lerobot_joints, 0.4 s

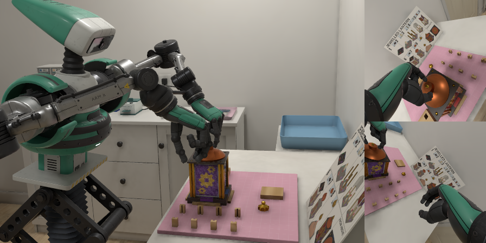R joints 106 80 -82 121 93 -67 12, 464 -245 262, 0 1 -100, 86 51 1, 16, tips 15 31 125, 24 62 125, 6 63 126, -10 40 66, -22 39 60. L joints 127 54 -114 130 72 -57 58, 442 91 195, 0 2 -100, -91 41 1, 20, tips 15 -21 124, 15 -68 125, 7 -45 63, -10 -42 56, -22 -42 51. Torso joints 241. Base. Camera 700 -1192 585, -25 94 -24, 97 25 -4
{"right_j1.pos": 105.8, "right_j2.pos": 79.8, "right_j3.pos": -81.6, "right_j4.pos": 120.5, "right_j5.pos": 92.9, "right_j6.pos": -66.7, "right_j7.pos": 11.9, "right_grip.pos": 17, "right_thumb_x.pos": 15.1, "right_thumb_y.pos": 31.4, "right_thumb_z.pos": 124.9, "right_index_x.pos": 23.9, "right_index_y.pos": 62.2, "right_index_z.pos": 125.1, "right_middle_x.pos": 5.9, "right_middle_y.pos": 62.5, "right_middle_z.pos": 125.8, "right_ring_x.pos": -10.1, "right_ring_y.pos": 40.2, "right_ring_z.pos": 65.7, "right_little_x.pos": -21.6, "right_little_y.pos": 39.0, "right_little_z.pos": 59.8, "left_j1.pos": 127.1, "left_j2.pos": 54.0, "left_j3.pos": -114.3, "left_j4.pos": 129.9, "left_j5.pos": 72.0, "left_j6.pos": -57.4, "left_j7.pos": 58.3, "left_grip.pos": 21, "left_thumb_x.pos": 14.9, "left_thumb_y.pos": -21.4, "left_thumb_z.pos": 124.4, "left_index_x.pos": 15.2, "left_index_y.pos": -68.4, "left_index_z.pos": 125.5, "left_middle_x.pos": 6.8, "left_middle_y.pos": -45.2, "left_middle_z.pos": 62.9, "left_ring_x.pos": -10.2, "left_ring_y.pos": -41.6, "left_ring_z.pos": 56.1, "left_little_x.pos": -22.2, "left_little_y.pos": -42.1, "left_little_z.pos": 50.6, "t1.pos": 240.7, "forward.pos": 0.0, "left.pos": 0.0, "turn_left.pos": 0.0}

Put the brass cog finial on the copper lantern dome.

{"right_j1.pos": 105.6, "right_j2.pos": 80.1, "right_j3.pos": -81.7, "right_j4.pos": 120.2, "right_j5.pos": 93.1, "right_j6.pos": -66.6, "right_j7.pos": 11.1, "right_grip.pos": 17, "right_thumb_x.pos": 15.1, "right_thumb_y.pos": 31.2, "right_thumb_z.pos": 124.9, "right_index_x.pos": 23.9, "right_index_y.pos": 62.2, "right_index_z.pos": 125.1, "right_middle_x.pos": 5.8, "right_middle_y.pos": 62.6, "right_middle_z.pos": 125.8, "right_ring_x.pos": -10.1, "right_ring_y.pos": 40.2, "right_ring_z.pos": 65.4, "right_little_x.pos": -21.4, "right_little_y.pos": 39.0, "right_little_z.pos": 59.8, "left_j1.pos": 129.0, "left_j2.pos": 51.7, "left_j3.pos": -109.9, "left_j4.pos": 124.4, "left_j5.pos": 80.4, "left_j6.pos": -59.2, "left_j7.pos": 51.4, "left_grip.pos": 34, "left_thumb_x.pos": 14.8, "left_thumb_y.pos": -14.4, "left_thumb_z.pos": 124.4, "left_index_x.pos": 15.2, "left_index_y.pos": -79.4, "left_index_z.pos": 125.5, "left_middle_x.pos": 5.8, "left_middle_y.pos": -44.2, "left_middle_z.pos": 72.9, "left_ring_x.pos": -10.2, "left_ring_y.pos": -40.6, "left_ring_z.pos": 62.1, "left_little_x.pos": -21.1, "left_little_y.pos": -38.3, "left_little_z.pos": 56.9, "t1.pos": 240.7, "forward.pos": -0.2, "left.pos": 0.0, "turn_left.pos": 0.0}
